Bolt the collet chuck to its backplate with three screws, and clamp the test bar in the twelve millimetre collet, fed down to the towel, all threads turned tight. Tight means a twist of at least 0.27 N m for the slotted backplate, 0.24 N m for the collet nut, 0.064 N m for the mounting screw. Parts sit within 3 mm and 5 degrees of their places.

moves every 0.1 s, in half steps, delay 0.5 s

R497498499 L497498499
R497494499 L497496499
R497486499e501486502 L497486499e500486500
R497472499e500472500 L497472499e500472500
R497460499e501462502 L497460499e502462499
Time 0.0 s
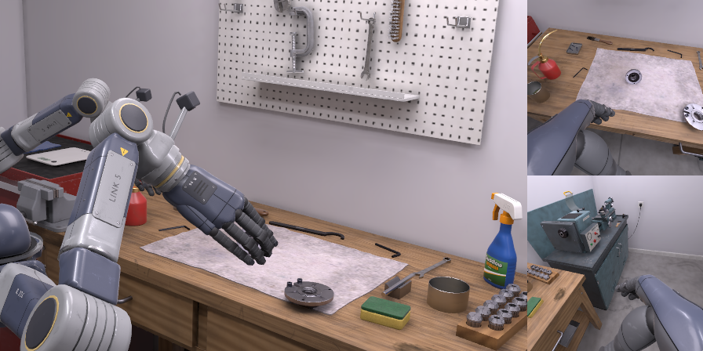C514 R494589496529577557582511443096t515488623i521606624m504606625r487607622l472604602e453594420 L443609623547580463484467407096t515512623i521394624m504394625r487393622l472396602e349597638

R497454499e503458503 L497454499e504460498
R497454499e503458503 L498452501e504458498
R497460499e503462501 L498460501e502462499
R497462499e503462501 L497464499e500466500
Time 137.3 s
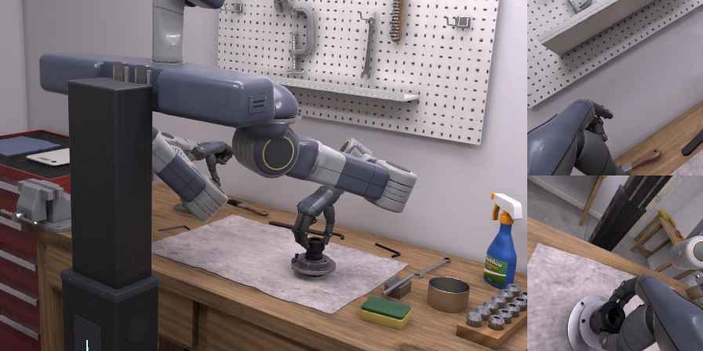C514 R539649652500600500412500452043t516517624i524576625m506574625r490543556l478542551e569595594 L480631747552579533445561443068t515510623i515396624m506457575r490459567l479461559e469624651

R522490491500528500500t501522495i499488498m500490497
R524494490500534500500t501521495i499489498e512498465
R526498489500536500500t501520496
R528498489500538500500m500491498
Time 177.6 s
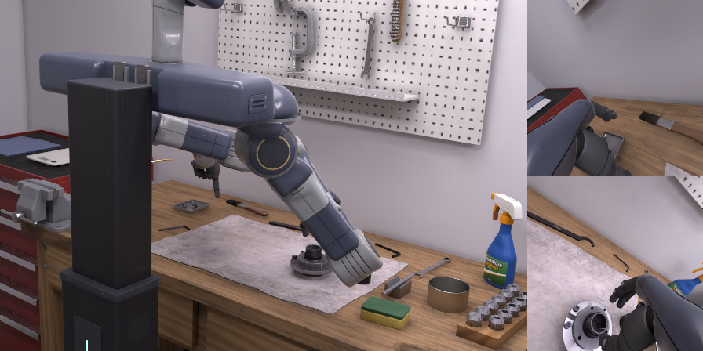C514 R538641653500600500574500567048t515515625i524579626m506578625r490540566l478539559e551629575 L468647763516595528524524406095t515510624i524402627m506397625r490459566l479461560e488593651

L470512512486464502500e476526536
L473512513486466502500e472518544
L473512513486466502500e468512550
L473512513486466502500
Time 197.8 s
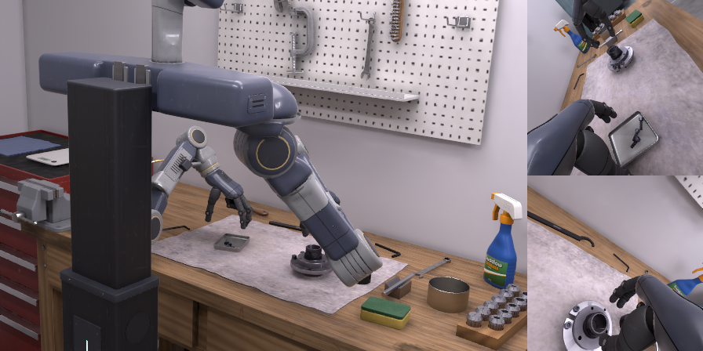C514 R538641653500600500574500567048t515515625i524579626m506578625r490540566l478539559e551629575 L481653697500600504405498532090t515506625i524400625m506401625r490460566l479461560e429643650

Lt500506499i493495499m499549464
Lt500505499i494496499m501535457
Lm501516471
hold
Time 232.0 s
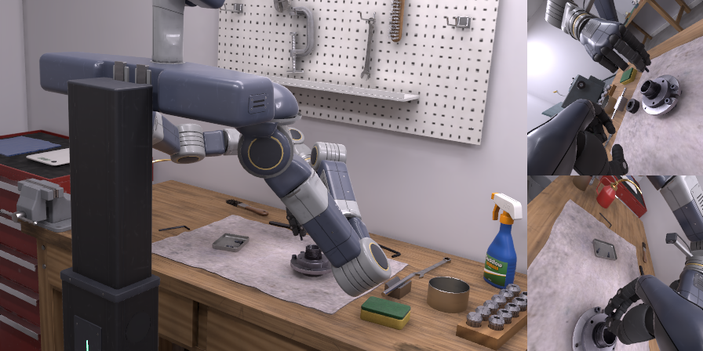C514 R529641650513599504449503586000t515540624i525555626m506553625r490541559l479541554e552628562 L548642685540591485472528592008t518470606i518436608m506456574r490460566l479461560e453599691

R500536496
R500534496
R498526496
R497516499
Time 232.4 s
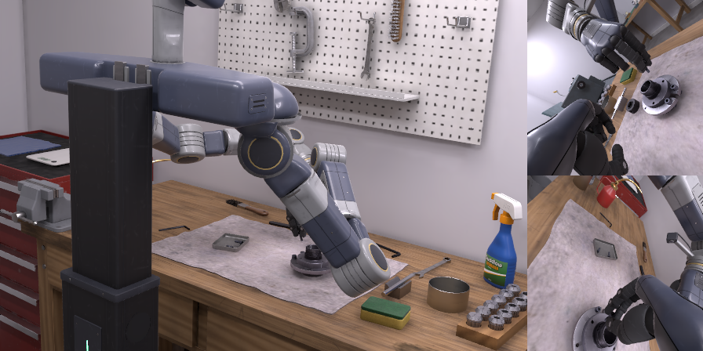C514 R529643650513599504449503586000t515540624i525555626m506553625r490541559l479541554e552628561 L548642685540591485472528592008t518470606i518436608m506456574r490460566l479461560e453599691

R497510499
hold
hold
hold
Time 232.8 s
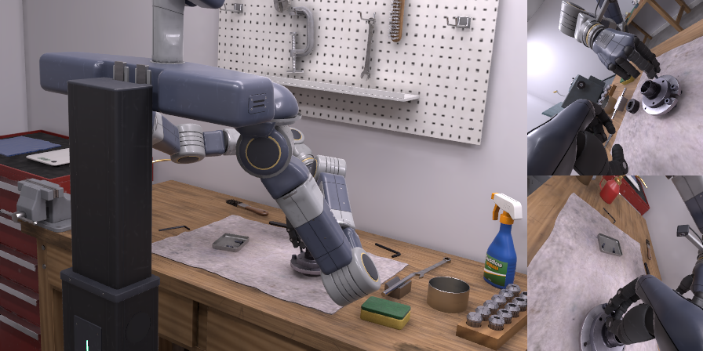C514 R530650649513599504449503586000t515540624i525555626m506553625r490541559l479541554e547632558 L548642685540591485472528592008t518470606i518436608m506456574r490460566l479461560e453599691

L491498499500496500500
L485500500500492500500
L475502502499484498500
L464504502497476497500
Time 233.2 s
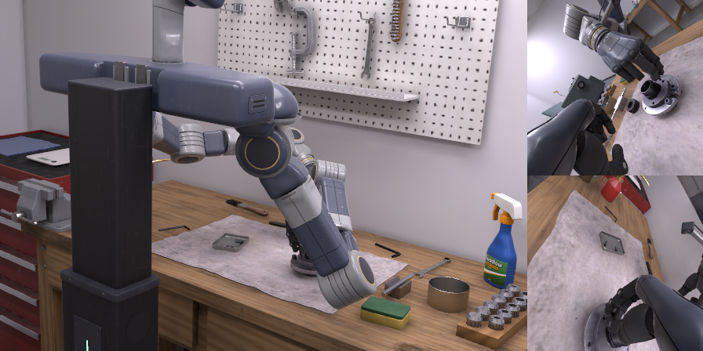C514 R530652649513599504449503586000t515540624i525555626m506553625r490541559l479541554e545633557 L548642685540591485472528592008t518470606i518436608m506456574r490460566l479461560e453599691

L455504501496472495500
L451504501496468495500e411538504
L451504501496466495500e412534497
L451504501494466496500
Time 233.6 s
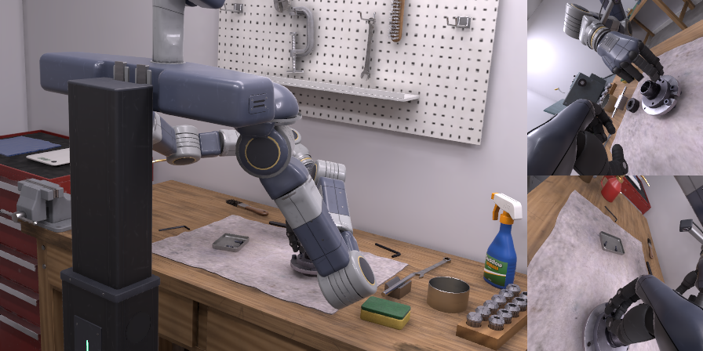C514 R530652649513599504449503586000t515540624i525555626m506553625r490541559l479541554e545633557 L547642685540590486468528590008t518470606i518436608m506456574r490460566l479461560e450601692

L453504502494468496500
L453506502496468495500
L452506500497466497500
L454504499497468497500e432524470
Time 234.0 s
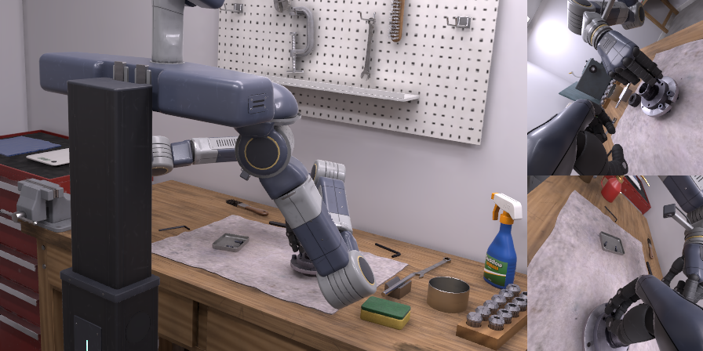C514 R529652649513599504449503586000t515540624i525555626m506553625r490541559l479541554e545633557 L537644686545589494449532580008t518470606i518436608m506456574r490460566l479461560e432609694

L459502499496472495500e442518469
L464502502497474497500
L474502500497482499500
L485502500497490499500
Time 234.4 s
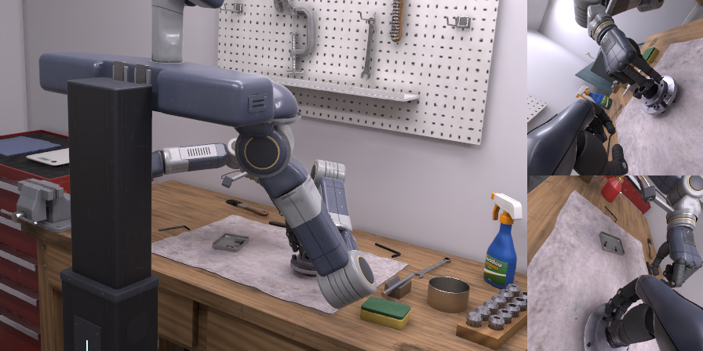C514 R530652649513599504449503586000t515540624i525555626m506553625r490541559l479541554e545633557 L527645687549587503431536563008t518470606i518436608m506456574r490460566l479461560e414618689

L493500499500494500500
hold
hold
L497500499
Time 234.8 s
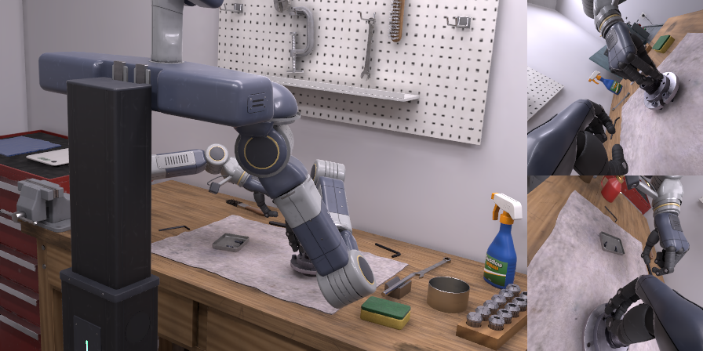C514 R529652649513599504449503586000t515540624i525555626m506553625r490541559l479541554e545633557 L519645688550586511421540546008t518470606i518436608m506456574r490460566l479461560e400622681

hold
hold
R499500498
R499500498503500501500
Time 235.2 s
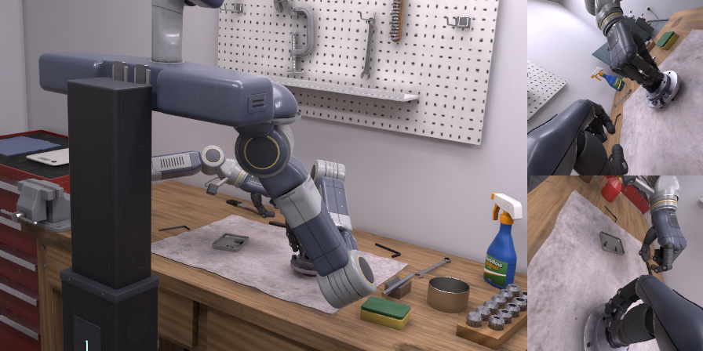C514 R530652649513599504449503586000t515540624i525555626m506553625r490541559l479541554e545633557 L517646688549586513419540543008t518470606i518436608m506456574r490460566l479461560e398624679

R499502498504500505500
R499502498504500505500 L499498498
R501504497504500505500
R499504498505498507500
hold
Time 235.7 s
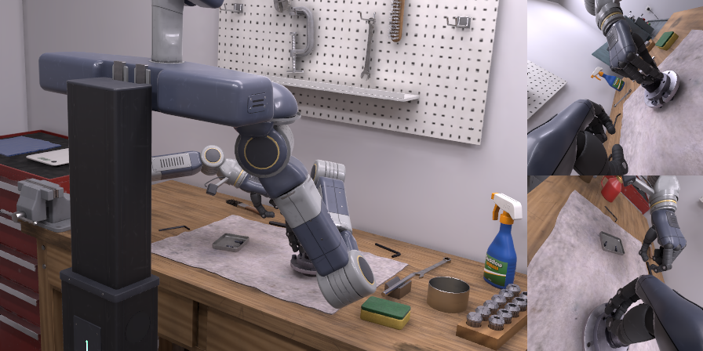C514 R530652649513599505449502586000t515540624i525555626m506553625r490541559l479541554e545633557 L517646688549586513419540543008t518470606i518436608m506456574r490460566l479461560e398624679

R499500498502500504500
hold
hold
hold
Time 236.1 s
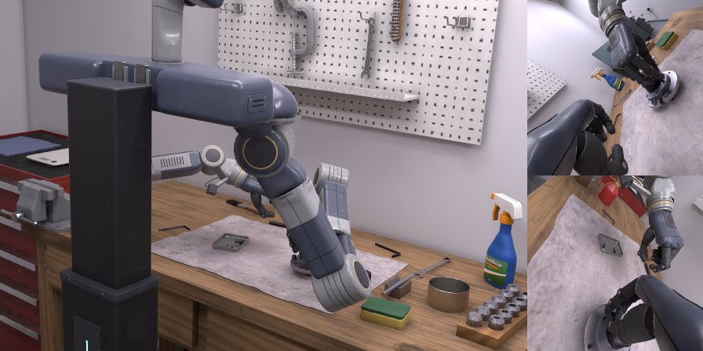C514 R530653649509599508449498586000t515540624i525555626m506553625r490541559l479541554e543634555 L517646688549586513419540543008t518470606i518436608m506456574r490460566l479461560e398624679

R498500496
hold
R499500498
R497502499
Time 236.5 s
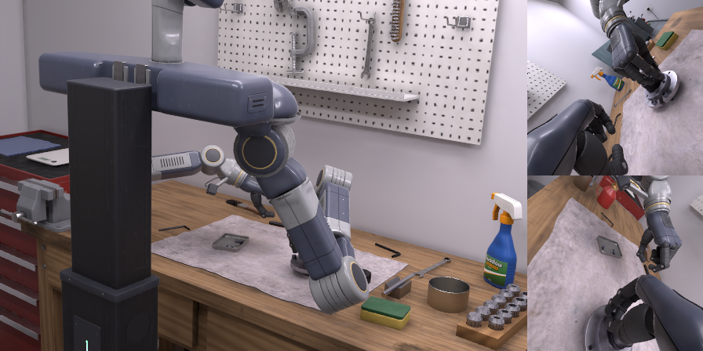C514 R530653649506599509449495586000t515540624i525555626m506553625r490541559l479541554e542635554 L517646688549586513419540543008t518470606i518436608m506456574r490460566l479461560e398624679

hold
hold
R499500498
R499502498
hold
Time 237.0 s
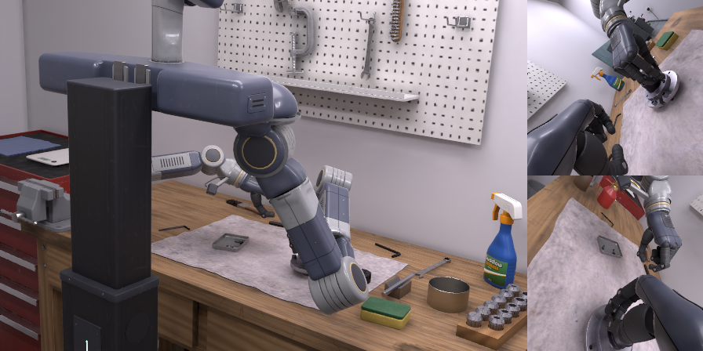C514 R530653649506599509449495586000t515540624i525555626m506553625r490541559l479541554e541635554 L517646688549586513419540543008t518470606i518436608m506456574r490460566l479461560e398624679

R499502498
R499502498501500502500
hold
R499500498
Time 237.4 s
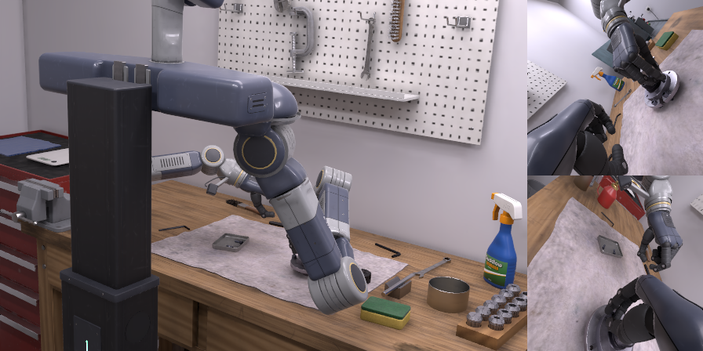C514 R529654649506599509449495586000t515540624i525555626m506553625r490541559l479541554e541635554 L517646688549586513419540543008t518470606i518436608m506456574r490460566l479461560e398624679

R499502498498500501500
hold
R499500498
hold
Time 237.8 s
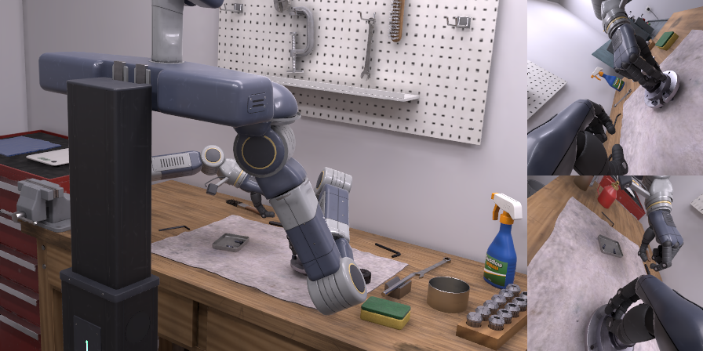C514 R530654649506599509449495586000t515540624i525555626m506553625r490541559l479541554e541635553 L517646688549586513419540543008t518470606i518436608m506456574r490460566l479461560e398624679

hold
hold
R499502498
hold
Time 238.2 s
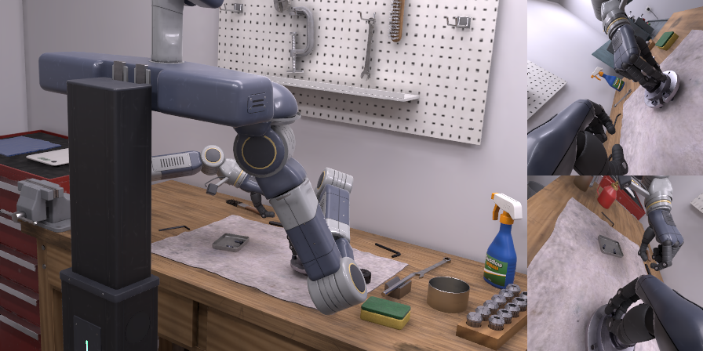C514 R530655649505599509449495586000t515540624i525555626m506553625r490541559l479541554e541635553 L517646688549586513419540543008t518470606i518436608m506456574r490460566l479461560e398624679

R499504498
Rt501501500i499499499m500502500r500500502l500500501
Rt500495500i500504499m501506500r500500503l500499504
Rt500491501i500507500m501509501r500500504
Ri500507500m500507500l500500503
Rm500504500r500500502l500500502
Rr500500502
